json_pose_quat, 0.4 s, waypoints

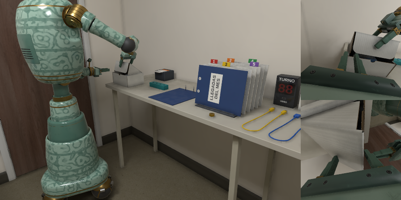R 488 -126 150, 5 51 -86, -97 22 7, 80. L 405 -3 118, 97 -24 -6, -24 -97 -2, 20. Base. Camera -737 -1375 437, 73 60 -32, 63 -78 -5
{"right": {"position": [0.488, -0.126, 0.150], "rotation": [0.186, -0.595, 0.758, 0.193], "gripper": 0.080}, "left": {"position": [0.405, -0.003, 0.118], "rotation": [0.077, 0.721, -0.095, 0.682], "gripper": 0.020}, "base": [0.000, 0.000, 0.000]}

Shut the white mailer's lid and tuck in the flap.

{"right": {"position": [0.476, -0.123, 0.125], "rotation": [0.261, -0.623, 0.732, 0.093], "gripper": 0.079}, "left": {"position": [0.403, -0.003, 0.117], "rotation": [0.077, 0.721, -0.094, 0.683]}}
